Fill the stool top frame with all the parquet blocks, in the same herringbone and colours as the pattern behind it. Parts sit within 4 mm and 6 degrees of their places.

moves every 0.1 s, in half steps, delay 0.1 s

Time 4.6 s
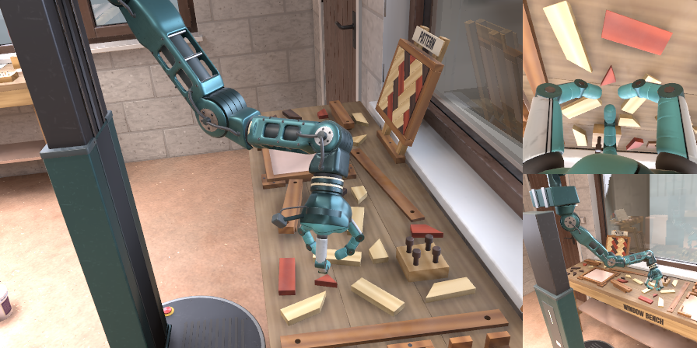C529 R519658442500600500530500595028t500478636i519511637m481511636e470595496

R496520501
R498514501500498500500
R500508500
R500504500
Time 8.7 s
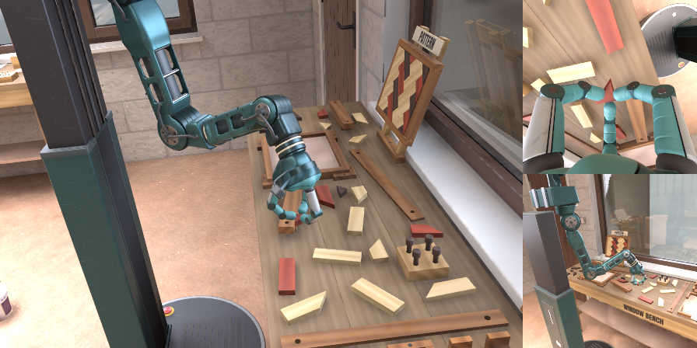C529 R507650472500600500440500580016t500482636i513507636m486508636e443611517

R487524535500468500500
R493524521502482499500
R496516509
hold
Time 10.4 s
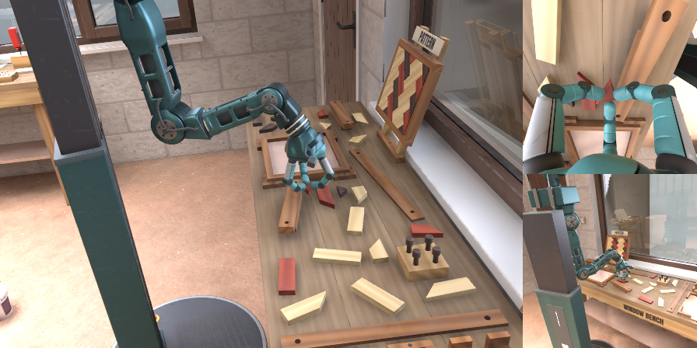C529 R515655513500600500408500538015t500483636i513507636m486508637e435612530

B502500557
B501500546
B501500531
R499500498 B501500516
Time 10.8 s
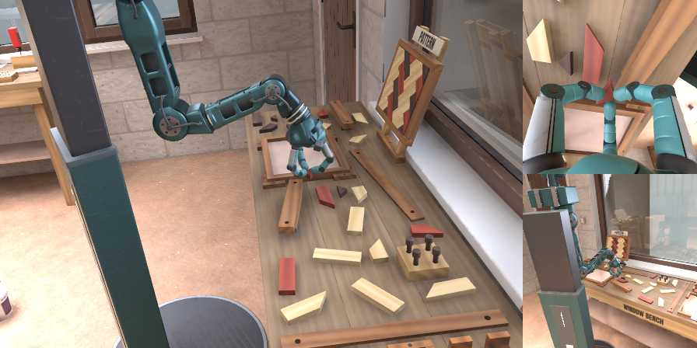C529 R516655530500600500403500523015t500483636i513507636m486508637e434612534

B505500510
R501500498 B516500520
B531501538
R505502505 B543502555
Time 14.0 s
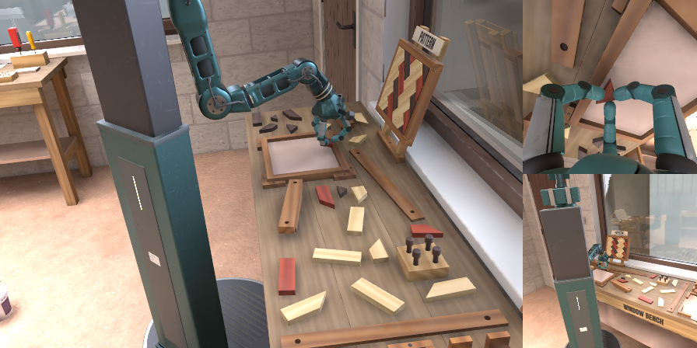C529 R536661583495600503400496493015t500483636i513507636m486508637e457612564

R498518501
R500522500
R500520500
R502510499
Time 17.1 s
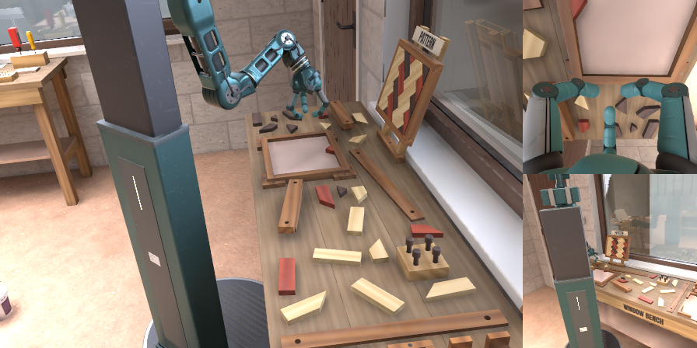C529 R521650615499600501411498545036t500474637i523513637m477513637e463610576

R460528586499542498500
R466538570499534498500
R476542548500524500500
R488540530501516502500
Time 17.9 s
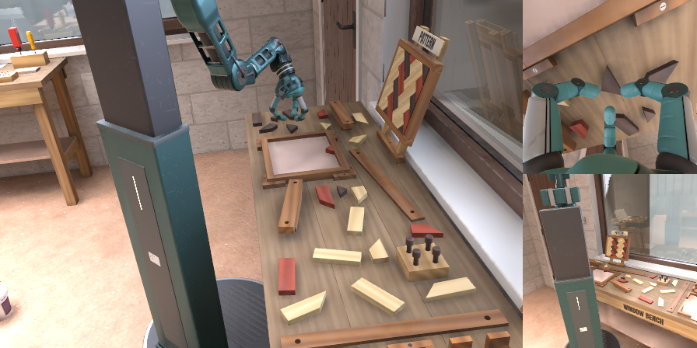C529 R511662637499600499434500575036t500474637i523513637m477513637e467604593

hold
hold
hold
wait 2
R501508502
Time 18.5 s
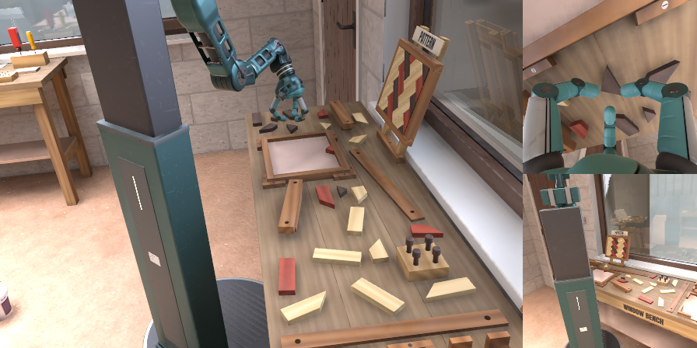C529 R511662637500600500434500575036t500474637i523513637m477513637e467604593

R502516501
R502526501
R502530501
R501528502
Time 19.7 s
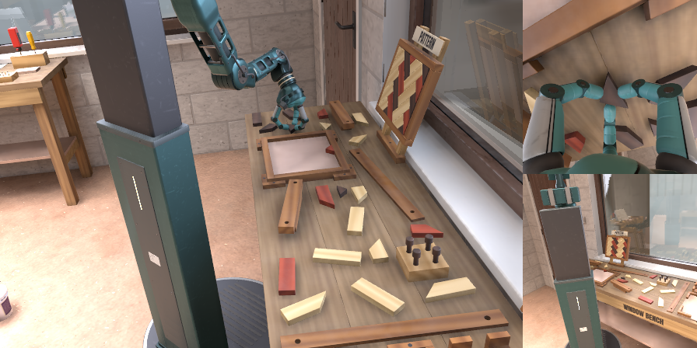C529 R511670638500600500433500574025t500480637i519511637m482510637e468604594

Rt500501499i497498498m501499499
Rm501499498
R500498500
R501486498
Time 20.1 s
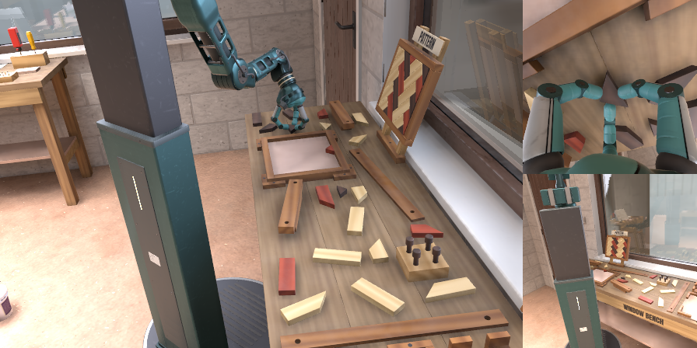C529 R511670638500600500433500574024t500479637i519511636m484509636e468604594

R502472493500502500500
R505454482500506500500
R512442468501510498500
R526438445505514495500
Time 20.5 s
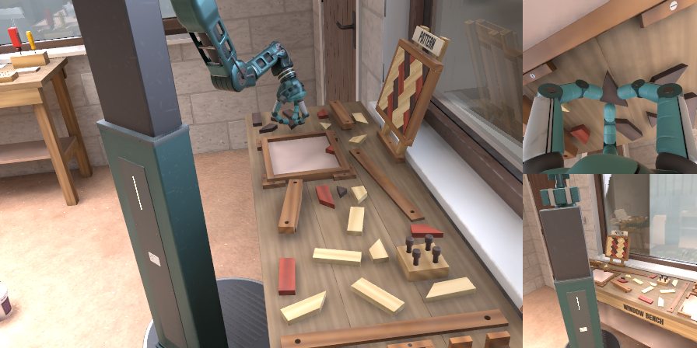C529 R512663635500600500435500576024t500479637i518511636m484509636e467604592

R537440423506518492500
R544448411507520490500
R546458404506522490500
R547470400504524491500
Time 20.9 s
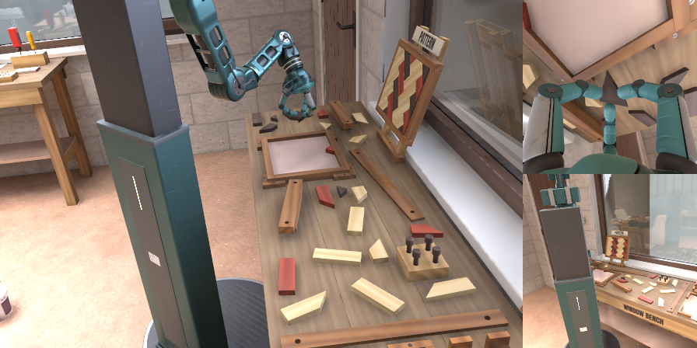C529 R520651619506600505446499584024t500479637i518511636m484509636e466608583

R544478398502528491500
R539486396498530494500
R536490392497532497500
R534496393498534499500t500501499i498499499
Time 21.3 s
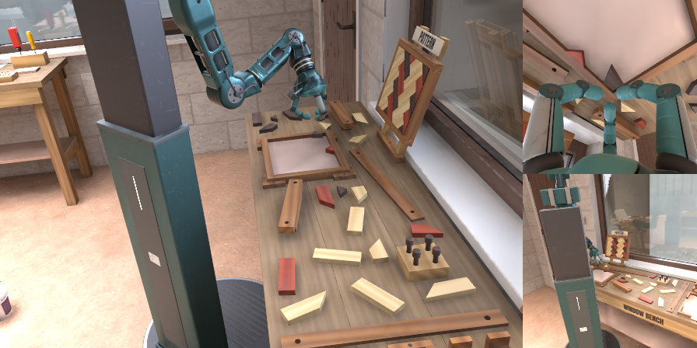C529 R529647598512599504464500593021t500480636i516509636m485509635e466610574

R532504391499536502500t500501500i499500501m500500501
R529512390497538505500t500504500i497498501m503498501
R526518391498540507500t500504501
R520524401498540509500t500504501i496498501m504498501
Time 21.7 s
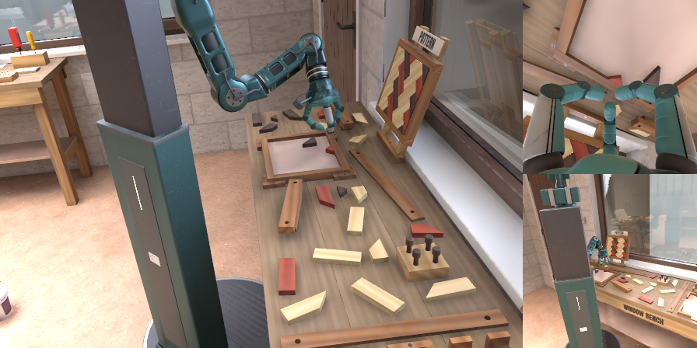C529 R536648574510599501490500599017t500483636i514508636m486508636e468610569

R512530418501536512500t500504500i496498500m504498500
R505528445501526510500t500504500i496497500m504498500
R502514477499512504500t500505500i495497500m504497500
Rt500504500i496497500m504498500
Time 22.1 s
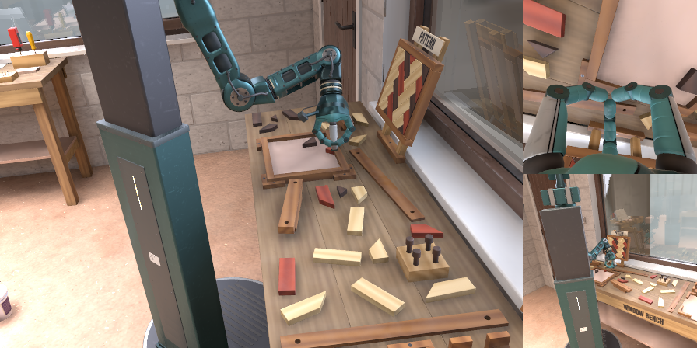C529 R538654559503600500512499599006t500488636i510506637m490506636e474608566

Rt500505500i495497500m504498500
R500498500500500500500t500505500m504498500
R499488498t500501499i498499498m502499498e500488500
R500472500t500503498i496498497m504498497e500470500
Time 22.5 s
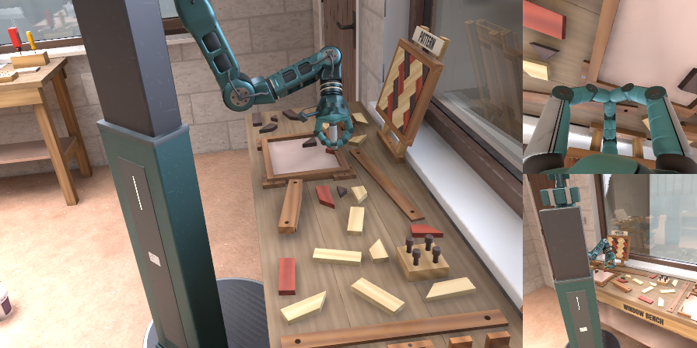C529 R538654559503600500512500599000t500492638i507504638m493504638e474608566

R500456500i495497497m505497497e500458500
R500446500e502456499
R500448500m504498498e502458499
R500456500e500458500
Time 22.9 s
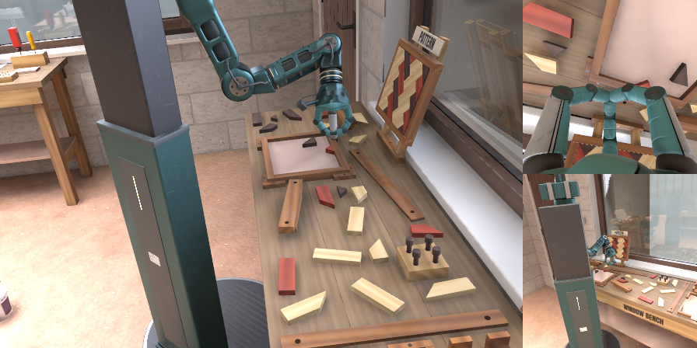C529 R538644559503600500512500599000t500492638i507504638m493504637e475601566

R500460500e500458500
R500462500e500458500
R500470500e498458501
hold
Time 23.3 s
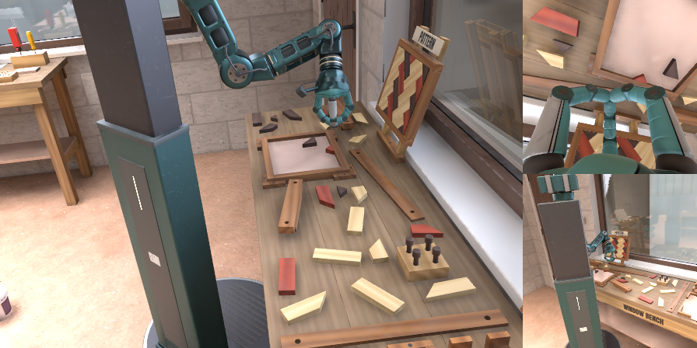C529 R538635559503600500512500599000t500492638i507504638m493504637e475592566

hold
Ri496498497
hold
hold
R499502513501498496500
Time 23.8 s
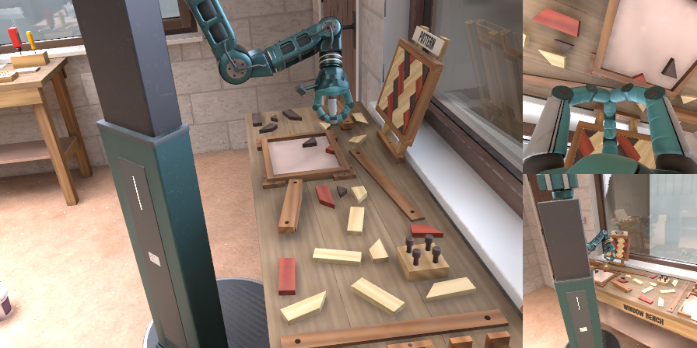C529 R538635559503600500512500599000t500492638i507504638m493504637e474589566

R497508528500494494500t500501498i498499497m501499498
R492516546500494494500t500499499i502501498m498501499
R488524560501498496500
R482532578503500495500t500494500i506504500m494504500
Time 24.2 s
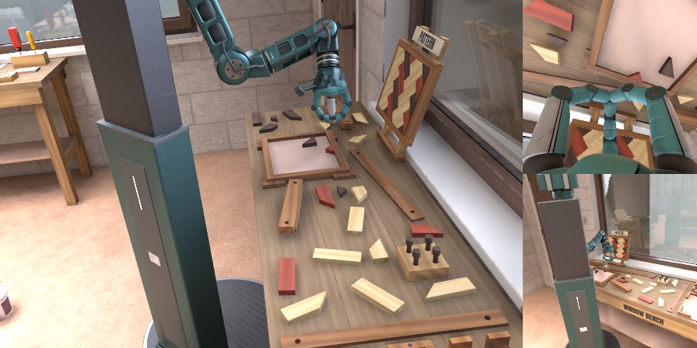C529 R537636564506600500509499600000t500491637i507504637m493504637e472590567

R478540591503500497500t500489500i510506500m490506500
R474546594504500499500t500484500i513508500m486508500
R471552589504502501500t500488501
R472552576504506505500t500493500
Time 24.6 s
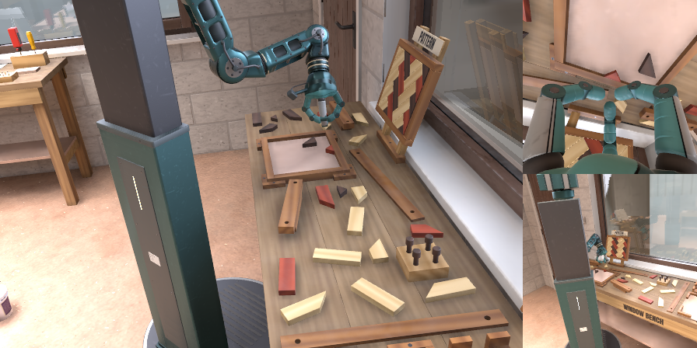C529 R533645582509600502510498600022t500480637i516509636m484509636e470590571

R472552562503508510500
R476544540499510511500
R481536522497508511500
R488524510496506507500
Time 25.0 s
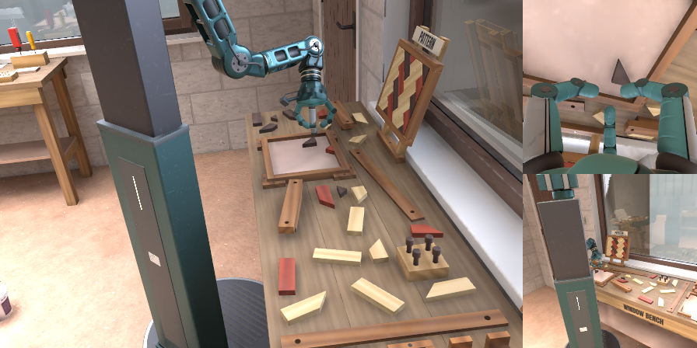C529 R527655595504600502515498599036t500473637i522513636m477513637e473589576

R497516503
hold
R500502500
hold
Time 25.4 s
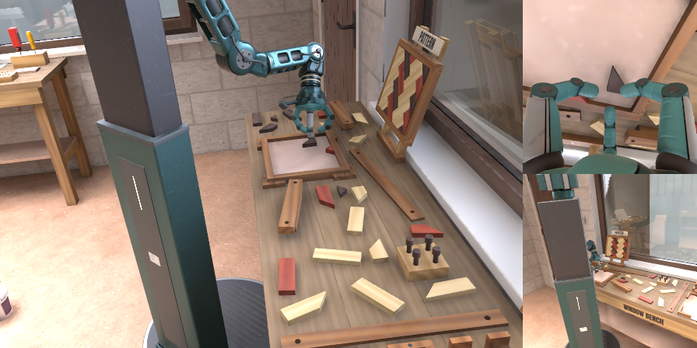C529 R525659596500600499518501598036t500473637i522513636m477513637e475587578

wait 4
R499506504500498500500
R498516509500496500500
R497524511500496500500
R496528509500496500500
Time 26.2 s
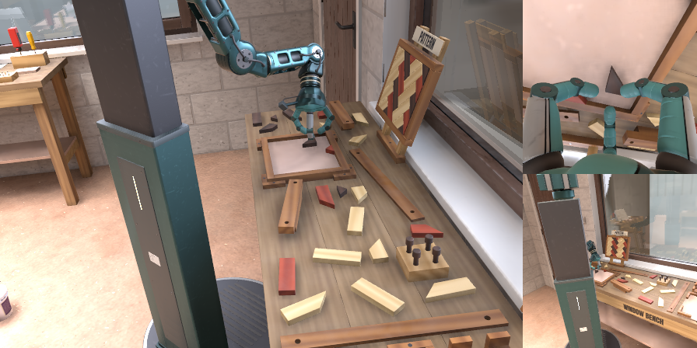C529 R525661597500600500516500599036t500473637i522513636m477513637e475587579

R500528506
R501522502
R500514500
R500506500t500505500i498499500m503499500
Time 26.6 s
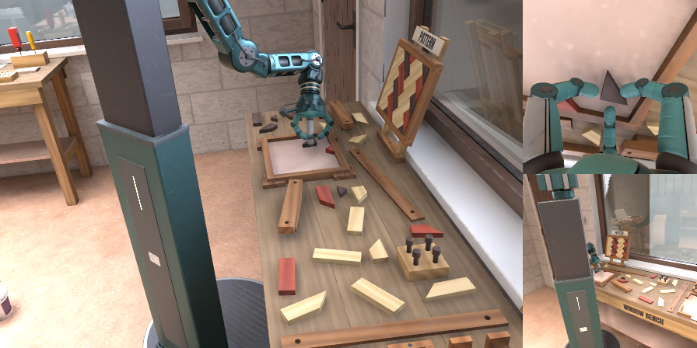C529 R525666599500600499515500599036t500473637i522513636m477513637e477586581

Rt500507500i496498500m504497500
R500500500i496498500
Rt500504500i496498500m505497500
Rt500503500i496498500m505497500
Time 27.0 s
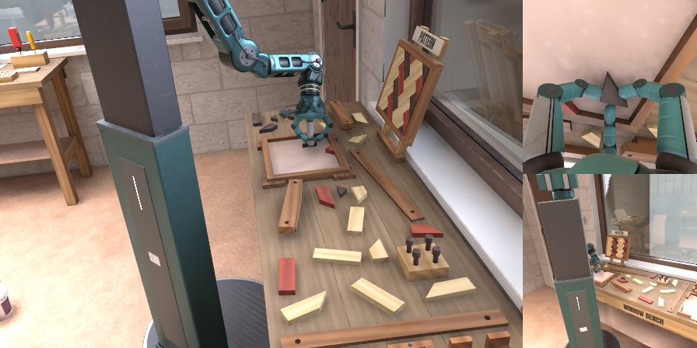C529 R525667599500600500515500599027t500479637i519511636m480511637e477586581

Rt500498500i499500500
Rt500499499i499499499m501499499
Rt500501498i497498498m502499498
R500500500m502499498
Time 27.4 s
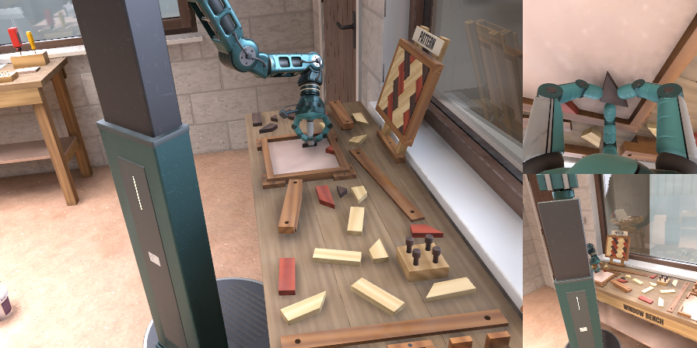C529 R525667599500600500515500599024t500479637i518511637m483510637e477586581

R499486498
R502470493
R509454481503498497500
R516444462
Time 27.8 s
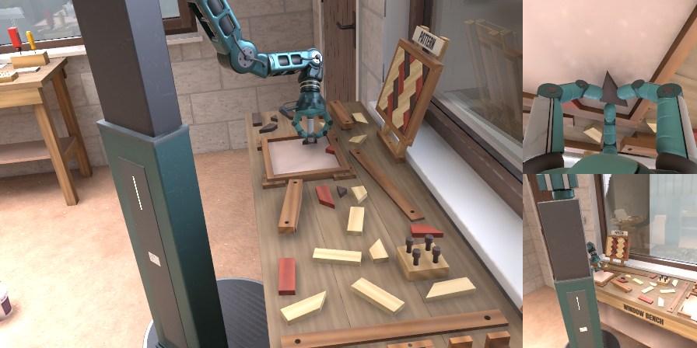C529 R525663598501600500514500599024t500480636i518510636m483510637e476587580

R525442433503498495500
R530450406
R529466390498504501500
R530484386497506505500
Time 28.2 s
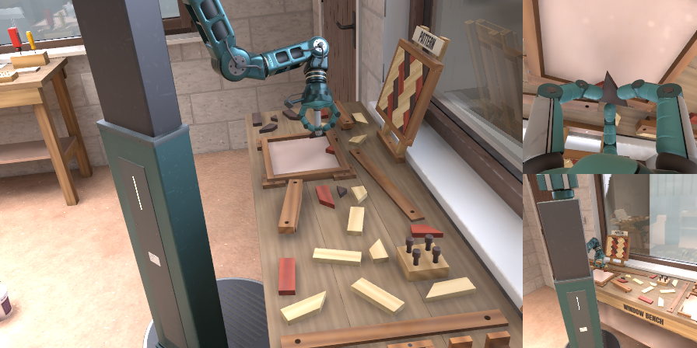C529 R531652583503600502513497599024t500480636i518510636m483510637e471589572

R528502392497506505500
R526516408497504503500
R519530433496504501500
R512534455
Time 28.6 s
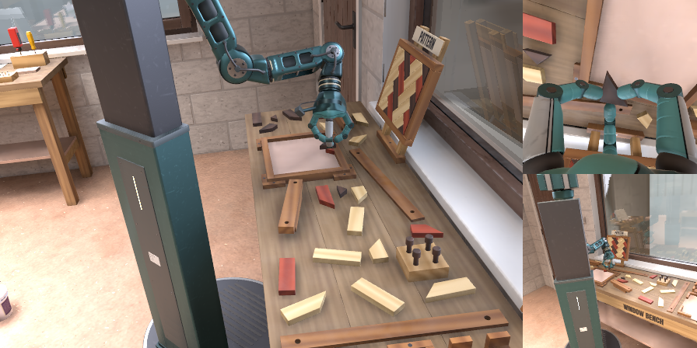C529 R536653561500600501517499598024t500480636i518510636m483510637e474589567

R506528478
R504518491
R501510498
hold
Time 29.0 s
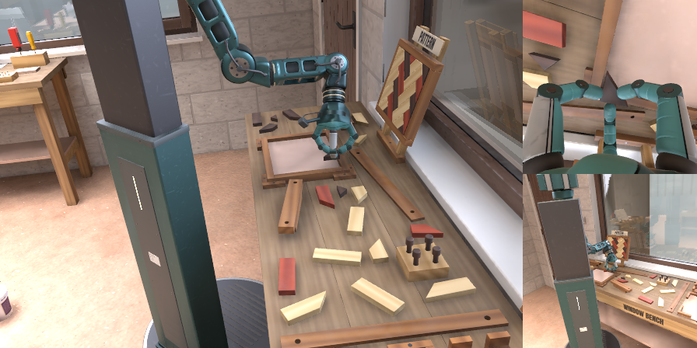C529 R538658557500600500518500598024t500480636i518510636m483510637e476589565

hold
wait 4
R501504502
R501510502
R502516501
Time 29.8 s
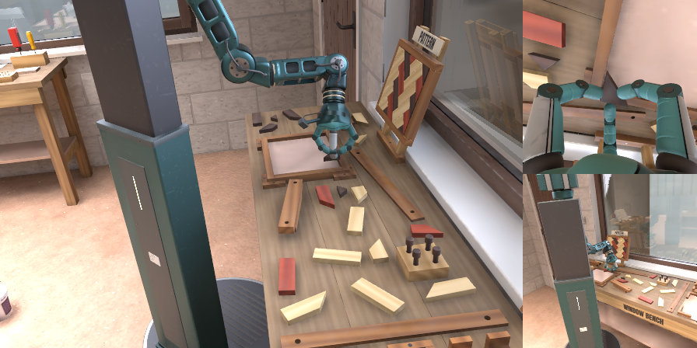C529 R538659557500600500518500598024t500480636i518510636m483510637e476589565

R502516501
R501514502502502499500
R501512502
R500518500
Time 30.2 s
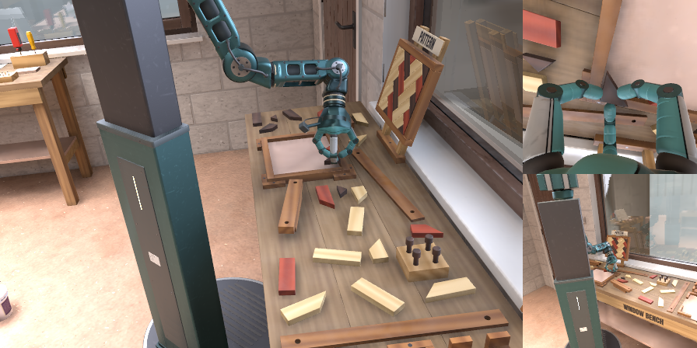C529 R538662557500600500519500598024t500480636i518510636m483510637e478588565

R500522500
R502518499
R503510497
R505504496
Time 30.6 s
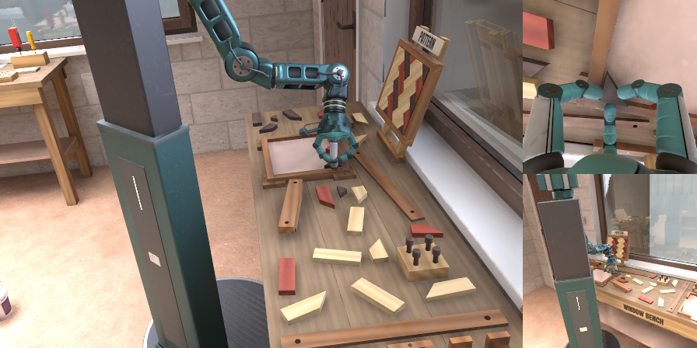C529 R538666557500600501519499598024t500480636i518510636m483510637e479588566

R505502496
R504500499
Ri498499499
Rt500501500i499500500m501500500
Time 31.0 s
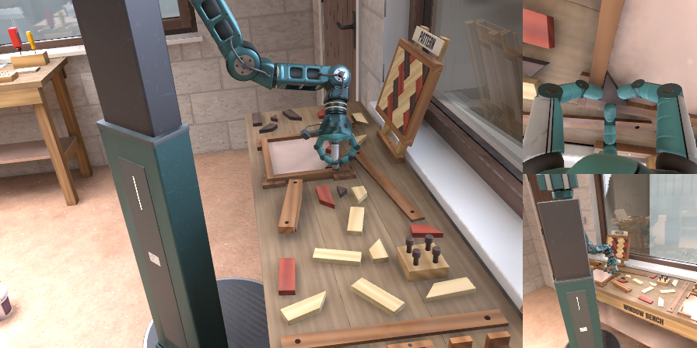C529 R539666557500600501519499598024t500480636i518511637m483510636e480587565

Rt500499500i501500500m499500500
Rt500498500m498501500
Rt500497500i502501499m497502500
Rt500497500i502501500m497502500
Ri502501500m496502500
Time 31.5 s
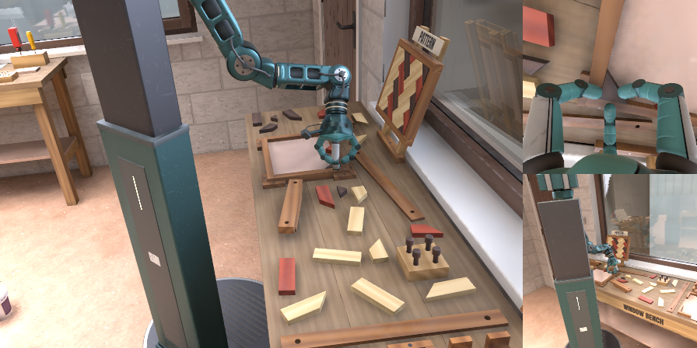C529 R539666557500600501519499598027t500478636i519511637m482510636e480587566

hold
Rt500499500
hold
hold
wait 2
